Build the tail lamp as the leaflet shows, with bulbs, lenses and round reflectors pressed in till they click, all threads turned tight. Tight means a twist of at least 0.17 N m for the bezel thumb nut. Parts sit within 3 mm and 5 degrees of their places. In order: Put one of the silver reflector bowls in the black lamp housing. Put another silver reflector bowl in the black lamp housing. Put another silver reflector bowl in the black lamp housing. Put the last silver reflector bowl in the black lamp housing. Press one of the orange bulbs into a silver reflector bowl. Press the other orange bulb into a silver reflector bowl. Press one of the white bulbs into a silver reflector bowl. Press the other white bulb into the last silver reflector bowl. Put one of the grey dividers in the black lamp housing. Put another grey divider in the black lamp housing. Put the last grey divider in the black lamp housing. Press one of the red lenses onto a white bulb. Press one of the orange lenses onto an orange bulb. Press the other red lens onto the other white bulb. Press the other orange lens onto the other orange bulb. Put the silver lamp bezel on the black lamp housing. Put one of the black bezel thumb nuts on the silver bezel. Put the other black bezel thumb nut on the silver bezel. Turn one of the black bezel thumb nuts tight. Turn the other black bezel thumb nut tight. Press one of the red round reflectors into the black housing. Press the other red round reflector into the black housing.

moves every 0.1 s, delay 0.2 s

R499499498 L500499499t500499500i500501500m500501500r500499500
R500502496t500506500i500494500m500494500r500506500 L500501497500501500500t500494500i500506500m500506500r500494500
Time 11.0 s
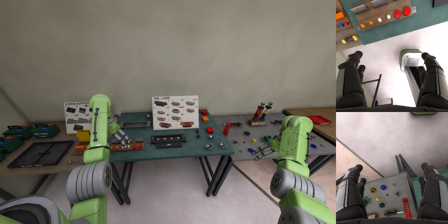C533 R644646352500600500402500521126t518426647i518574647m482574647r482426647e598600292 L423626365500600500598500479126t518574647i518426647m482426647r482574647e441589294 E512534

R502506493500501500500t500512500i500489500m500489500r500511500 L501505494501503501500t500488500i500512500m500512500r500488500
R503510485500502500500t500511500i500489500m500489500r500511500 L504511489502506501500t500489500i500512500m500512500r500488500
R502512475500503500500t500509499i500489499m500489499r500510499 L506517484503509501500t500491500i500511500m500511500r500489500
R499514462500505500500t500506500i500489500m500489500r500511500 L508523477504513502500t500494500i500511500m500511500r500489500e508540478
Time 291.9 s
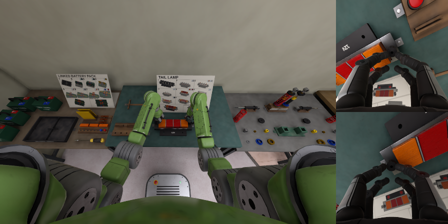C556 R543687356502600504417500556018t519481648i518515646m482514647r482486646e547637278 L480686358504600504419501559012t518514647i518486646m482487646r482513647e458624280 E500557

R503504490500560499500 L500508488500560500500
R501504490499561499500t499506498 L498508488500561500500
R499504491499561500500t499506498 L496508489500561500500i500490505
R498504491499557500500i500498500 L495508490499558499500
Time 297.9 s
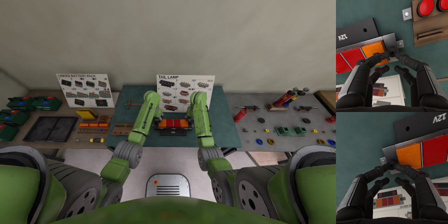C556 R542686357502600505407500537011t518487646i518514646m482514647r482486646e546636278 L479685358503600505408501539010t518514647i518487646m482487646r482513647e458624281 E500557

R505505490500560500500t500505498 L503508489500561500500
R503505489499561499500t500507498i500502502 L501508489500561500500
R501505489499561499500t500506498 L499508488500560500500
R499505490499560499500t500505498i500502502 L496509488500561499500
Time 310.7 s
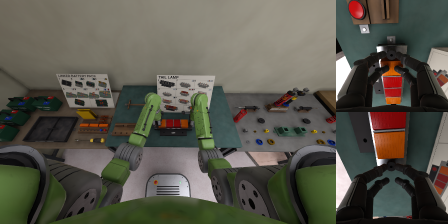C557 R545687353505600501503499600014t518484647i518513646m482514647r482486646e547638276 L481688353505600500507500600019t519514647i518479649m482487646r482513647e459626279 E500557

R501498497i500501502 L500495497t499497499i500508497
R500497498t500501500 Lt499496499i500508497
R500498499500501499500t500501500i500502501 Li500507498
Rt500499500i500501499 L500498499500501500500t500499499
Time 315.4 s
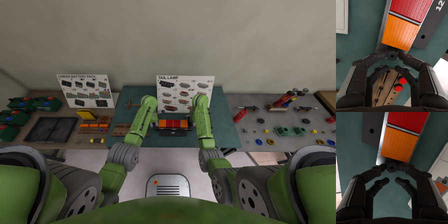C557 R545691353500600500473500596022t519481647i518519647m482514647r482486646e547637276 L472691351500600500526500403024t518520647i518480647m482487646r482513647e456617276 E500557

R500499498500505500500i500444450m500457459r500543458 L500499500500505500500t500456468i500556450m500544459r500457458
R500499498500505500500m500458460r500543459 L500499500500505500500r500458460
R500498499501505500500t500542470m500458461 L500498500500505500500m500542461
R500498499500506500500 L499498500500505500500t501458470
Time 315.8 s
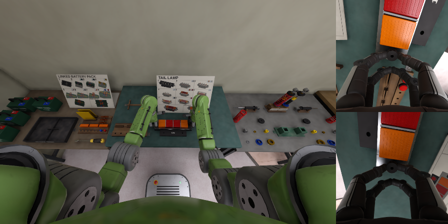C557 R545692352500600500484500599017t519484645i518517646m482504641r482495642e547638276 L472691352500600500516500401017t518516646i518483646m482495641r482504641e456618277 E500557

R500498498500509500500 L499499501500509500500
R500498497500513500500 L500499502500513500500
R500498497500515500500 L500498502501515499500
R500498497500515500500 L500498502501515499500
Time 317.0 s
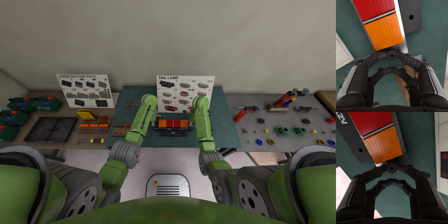C557 R545691350500600500534500594017t518484645i518517646m482504641r482495642e547639273 L472691354499600500466500406016t520516645i518483646m482496641r482504641e457619279 E500557

hold
Li501556450
Lt500458470i501556450
Li501556450
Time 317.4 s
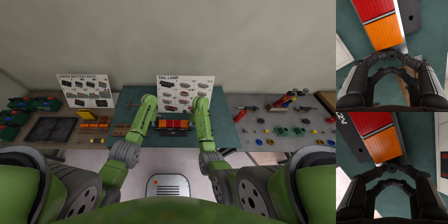C557 R545691350500600500534500594017t518484645i518517646m482504641r482495642e547639273 L472691354500600500466500406017t518516645i518483646m482496641r482504641e457619279 E500557

Rt501534480i499452466m500465473r500535472 Lt500466479i501547466m500535473r500465472
Rt500513495i500481493m500486493r500514493 Lt499487495i501519493m500514493r500486493
Rt500499500i500500501m500500501r500500501 Lt499500500i500500501m500500501r500500501
Rt500499500i500501500m500501500r500499500 L500498499t499501500i500499500m500499500r500501500
Rt500499499i500502499m500501499r500499499 Lt500501499i500499499m500499499r500501499
Rt500499499i500502499m500501499r500499499 Lt500501499i500499499m500499499r500501499
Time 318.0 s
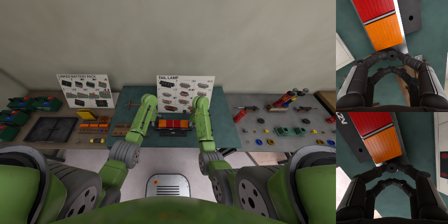C557 R545691350500600500534500594019t517482646i518518647m482505642r482494643e547639274 L472691354500600500466500406019t518518646i518482647m482494642r482505643e457619279 E500557

R499499499500498500500m500501499 L499499498500498500500t500501499i500498499m500499499r500501499
R499499501500489500500r500499500 L499500497500489500500t500501500i500498500r500501500
R500500502500478500500 L500500495500479500500i500499500
R500500503500470500500 L500500494500470500500
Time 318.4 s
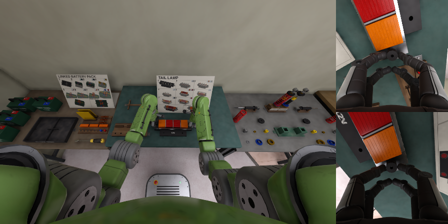C557 R545691350500600500533500594024t517480645i518520646m482507642r482492643e547639274 L472691354500600500467500406024t518520646i518480646m482492642r482507642e456619279 E500557

R500500504500466500500 L500500493500465500500m500495501r500505501
R500499504500468500500 L500500494500468500500m500491504r500509503e500501497
R500499503500474500500 L500500495500474500500m500491503r500510503
R500499502500485500500m500506502r500494501 L500499497500485500500t500500501m500492503r500508503
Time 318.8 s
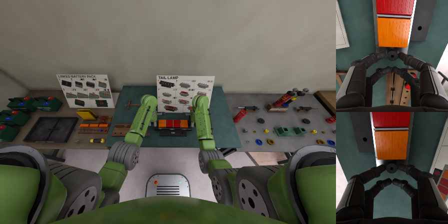C557 R545691352500600500492500600025t517480645i518520646m482508641r482492643e547638275 L472691352500600500508500400025t518521646i518479646m482491642r482509642e456617277 E500557

R500499500500495500500t501500501m500509504r500491503 L500499498500495500500t500501501m500495502r500505502
Ri500501500m500508503r500492502 Li500499501m500496502r500504502
Lr500502501
hold
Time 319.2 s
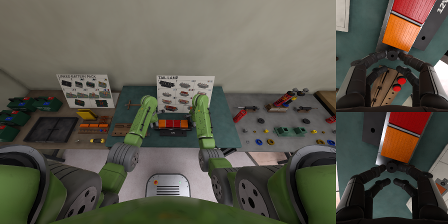C557 R545691353500600500467500595025t518480646i518520646m482512643r482487644e547637277 L472691351500600500532500405026t518521646i518479646m482481646r482519646e456618276 E500557

Lm500499500r500501500
Rt500502500i500498500m500501502r500499502 Lt501497500i500503500m500503500r500497500
Rt500504500i500492500m500499502r500501502 Lt501495500i500506500m500505500r500495500
Rt500504500i500496500r500502501 L500498499t500495500m500505500r500495500
Rt500499500i500501500m500496500r500504500 Lt500499500i500501500m500505500r500495500
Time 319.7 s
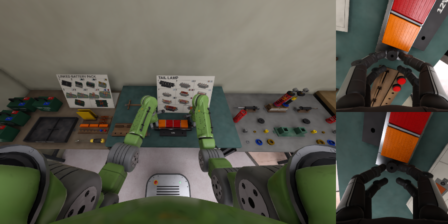C557 R545691353500600500468500595024t518480646i518520646m482517646r482482646e547637277 L472691351500600500532500405025t518520647i518479647m482480647r482520647e456618276 E500557

R500500499500501500500t500501500i500499500m500498500r500502500 L500500500500501500500t500498500i500503499m500501500r500499500
R500500498500506500500t500518492i500473488m500476488r500524488 L499500500500506500500t500481491i500528487m500524488r500475488
R500499497500512500500t500535480i500453469m500457469r500543469 L499500501500512500500t500465479i500548467m500543468r500456468
R500499497501514500500t500544468i500444450m500451453r500549453 L499499502500514500500t500456467i500557449m500549453r500451453
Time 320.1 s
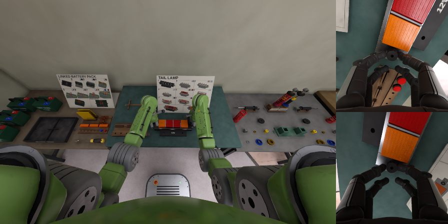C557 R545691353500600500469500595022t518481647i518519647m482514646r482486646e547637277 L472691351500600500530500405021t518518647i518481647m482485646r482515647e456618276 E500557

R500499497501515500500i500445451m500457460r500543460 L499498502500515500500t500457469m500543460r500457459
R500498497500515500500t501542470 L500498502501515500500
R500498497500515500500 L500498502501515500500m500542462r500458461
R500498497500515500500 L500498502500515500500
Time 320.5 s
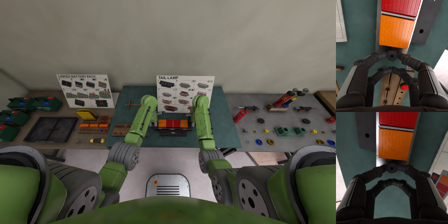C557 R545692352500600500490500600017t517484645i518517646m482504641r482495641e547638275 L472691352500600500510500400016t520516646i518483646m482496641r482504641e456618277 E500557

R500498497500515500500 L500498502500515499500
R500498498500512500500 L500498501500511499500
R500498498500508500500 L500498501500507500500
R500498498500506500500 L501498500500506500500
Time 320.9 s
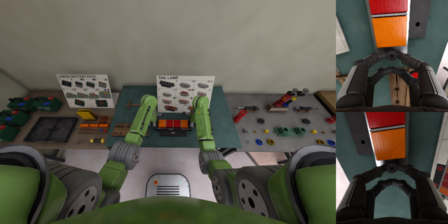C557 R545692351500600500509500600017t518484645i518517646m482504641r482495641e547638274 L472692353500600500490500400016t520516646i518483646m482496641r482504641e456619278 E500557

R500498499500506500500 L501498500500506500500
R500498499500506501500 L500498500500506500500
R500498498500506501500 L500498500500506500500
R500498498500506500500 L501498500500505500500
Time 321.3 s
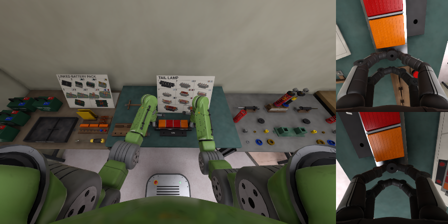C557 R545692351501600500519500598017t518484645i518517646m482504641r482495641e547638274 L472692353500600500480500402016t520516646i518483646m482496641r482504641e457619278 E500557

R500498499500506500500 L501498500500506499500
R500498498500506500500 L501498500500506499500
R500498498500506500500 L501498500500506500500
R500498499500506500500 L501498500501506500500
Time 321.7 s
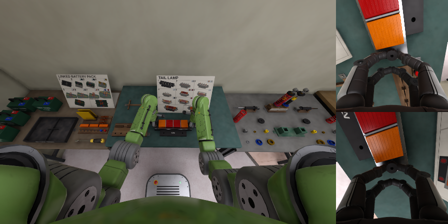C557 R545692351500600500526500597017t518484645i518517646m482504641r482495641e548639274 L472692354500600500473500404016t520516646i518483646m482496641r482504641e457619278 E500557

R500498499500506501500 L501498500501505500500
L501498500500504500500t497458469i501556450
R500498499 Li501556450
R500498499501502500500 Li501556450
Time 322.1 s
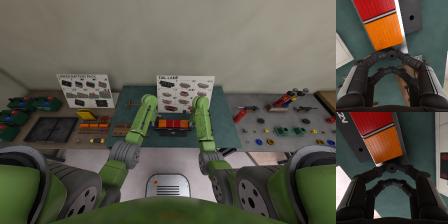C557 R545692350500600500532500595017t518484645i518517646m482504641r482495641e547639274 L472692354499600500468500405016t521516646i518483646m482496641r482504641e457619278 E500557

Li502556450
Li502556450
Li502556450
Li502556451
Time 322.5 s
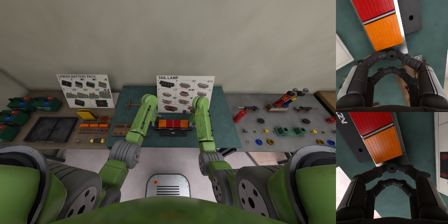C557 R545692350500600501533499594017t518484645i518517646m482504641r482495641e547639273 L472692354499600500466500406017t519516646i518483646m482496641r482504641e457619279 E500557

Li502556451
Li502556450
Rt501541471i499445450 Li502556450
Li502556450
Li502556451
Li502556451
Li502556450
Li502556450
Li502556450
Li502556451
Ri499445450 Li502556451
Ri499445450 Li502556450
R500497500i499445450 Li502556450
Ri499445450 Li502556450
R501497499500501500500i498445450 Li502556450
Rt502541471i498445450 Li502556450
Ri498445450 Li502556451
Rt501523489i499465481m500474484r500526484 Lt499476488i502535481m500525484r500474484
R500497500t499500500i500499500m500499500r500501500 L500497499t500501500i500501500m500501500r500499500
Rt500499500i500501500m500501500r500499500 Li500499500m500499500r500501500
R500498499t500499499i500502500 L500499499t500501500i500499500
Rt500500499i500502500m500501499r500499499 Lt500500499i500499499m500500499r500501499
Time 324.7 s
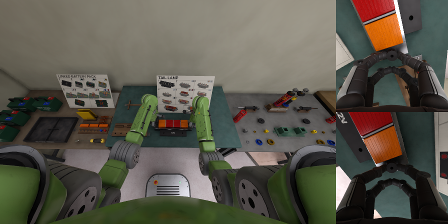C557 R545691350501600500533500594018t517483646i518517646m482505642r482495642e547639273 L472691354499600500466500406018t519517646i518482647m482495642r482505642e457619279 E500557

Rt500500499 L499499499t500501499i500498499m500499499r500501499
R500499500500494500500i500501500 L499498499t500501500m500499500r500501500
R500500501500484500500 L500497499t500501500i500498500m500499500
R500500503500474500500 L500494498i500500501
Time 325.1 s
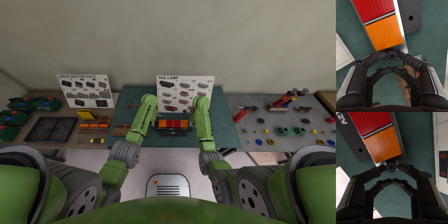C557 R545691351500600500534499594023t517480646i518519646m482507642r482492642e547639274 L472691354499600500465500406023t519519646i518480646m482493642r482507642e457619279 E500557

R500500504500467500500 L500489498m500494502r500506502
R500499504500467500500 L500488499i500500501m500491503r500509503
R500499503500470500500 L500491499t499501501m500490504r500510504
R500499502500479500500 L500495499m500492503r500508503
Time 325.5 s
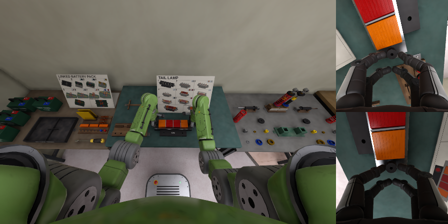C557 R545691352500600500506500600025t517480645i518520646m482507642r482492642e547638275 L472689354500600500465500406026t519520646i518479646m482492642r482508642e457618278 E500557

R500499501500490500500m500505501r500495501 Lm500494502
Rt501500501i500501500m500508503r500492503 Lr500503500
Rr500493502 Lr500502500
hold
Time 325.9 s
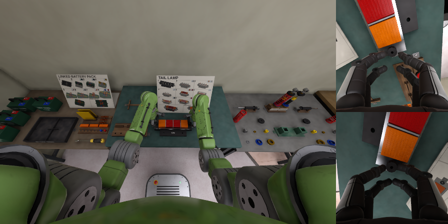C557 R545691354500600500467500595024t517480645i518520646m482508642r482491642e547637277 L472686354500600500465500406027t518521647i518479647m482481646r482519646e457617279 E500557

Rm500502500
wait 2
R499500499
hold
R499500499
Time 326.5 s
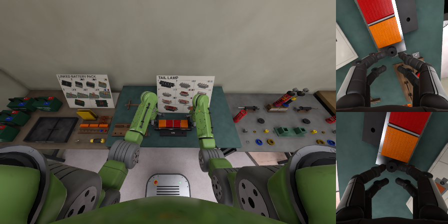C557 R545691354500600500467500595025t518480646i518521647m482515644r482484644e547637277 L472686354499600500465500406027t518521647i518479647m482479646r482521646e457617279 E500557

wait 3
Rt500504500i500495500m500500502r500499502
R500498499
R500499499t500499500i500495500r500500502
R500500499500501500500i500500499m500497501r500502501
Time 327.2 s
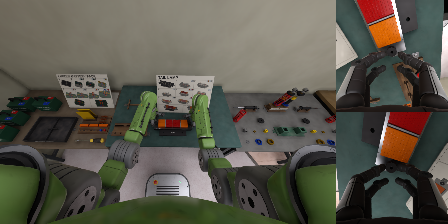C557 R545691354500600500467500595024t518480646i518520647m482516645r482484644e547637276 L472686354499600500465500406027t518521647i518479647m482479646r482521646e457617279 E500557

R500500498500506500500m500496501r500503501
R500500497500512500500r500504500
R501499496500515500500t500517493i500475489m500478488r500522489
R501499496500515500500t500534482i500454471m500458469r500542470
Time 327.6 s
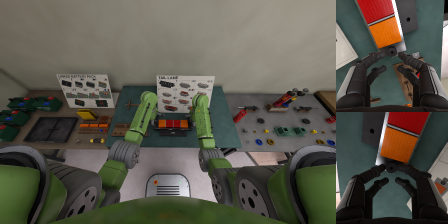C557 R545691353500600500471500596024t518479646i518519646m482514647r482485646e547637276 L472686354500600500465500406027t518521647i518479647m482479646r482521646e457617279 E500557

R500499497500515500500t500542471i500444451m500452452r500548454
R500499497500515500500m500457458r500544459
R500499496500515500500t502541471
R501498497501514499500i500445452m500457459
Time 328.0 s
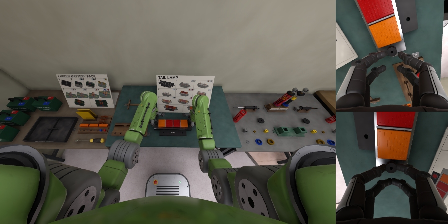C557 R545691352500600500493500600017t517483645i518516645m482504642r482495642e547638275 L472686354500600500465500406027t518521647i518479647m482479646r482521646e457617278 E500557

R502498497500511499500 L500499499
R503498498500508500500
R503499498500506500500t500539473
R503498498500506500500
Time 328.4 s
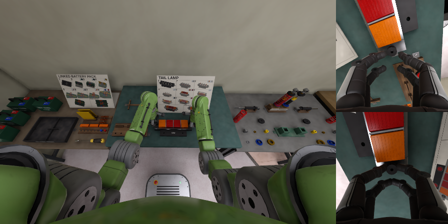C557 R545691351501600500511500599016t519484644i518516645m482504642r482495642e548638274 L473686354500600500465500406027t518521647i518479647m482479646r482521646e457617278 E500557

R503498498500506500500
R503499498500506500500
R503499498501507500500
R503498497501507500500
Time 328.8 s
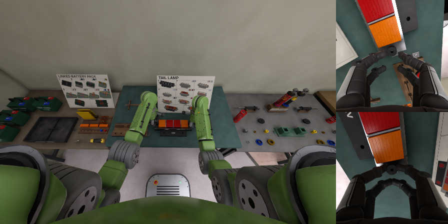C557 R545691351500600500519500598016t518484644i518516645m482504642r482495642e548638274 L472686354500600500465500406027t518521647i518479647m482479646r482521646e457617278 E500557

R504498497500506500500
R504499498500506500500
R503499498500506500500
R503498497500506500500
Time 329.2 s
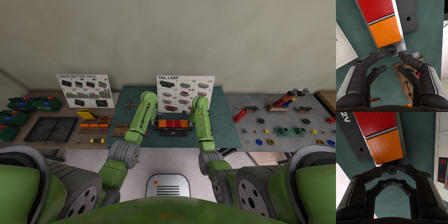C557 R544691351500600500527500596016t518484644i518516645m482504642r482495642e548639273 L472686354500600500465500406027t518521647i518479647m482479646r482521646e457617278 E500557

R504498498500505500500
R505499498
hold
hold
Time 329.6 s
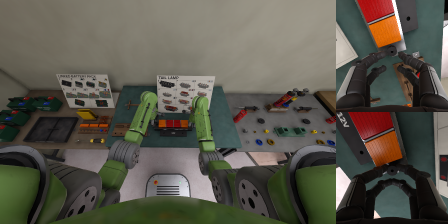C557 R544691350500600500533500594014t519486644i518516645m482504642r482495642e548639273 L473686354500600500465500406027t518521647i518479647m482479646r482521646e457617278 E500557

hold
R505498498t500521489i500466481m500474482r500526483
Rt500501500i500499500m500499500r500501500
Rt500499500i500501500m500501500r500499500
R505499498t500499500i500501500
Rt500500499i500500499m500501499r500499499
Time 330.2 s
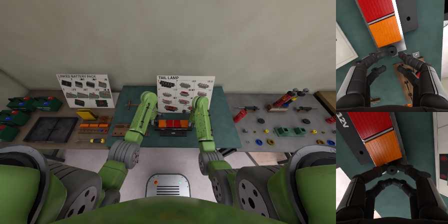C557 R544691350500600500534500594018t519484645i518518646m482506643r482494643e548639273 L473686354500600500465500406027t518521647i518479647m482479646r482521646e457617278 E500557

R502499499500498499500t500500499i500500499
R501499501500489499500
R500500503500478500500
R500500504500470500500
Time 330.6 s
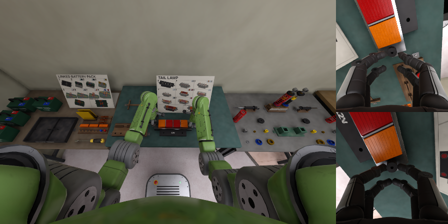C557 R545691351501600500531500595023t519481644i518520646m482507642r482492642e547639274 L472686354499600500465500406027t518521647i518479647m482479646r482521646e456617279 E500557

R500499504500466500500t499501499
R500499504500468500500t499502499
R501499503500473500500
R500499502500484500500
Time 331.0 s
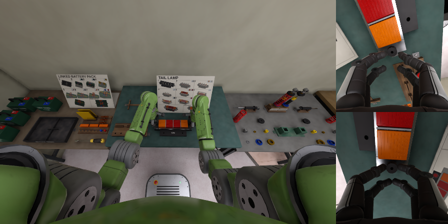C557 R545691352500600500486500599023t519481644i518520645m482507642r482492642e547638275 L472686354500600500465500406027t518521647i518479647m482479646r482521646e457617279 E500557

L500499499
Ri500499500
R500499499
hold
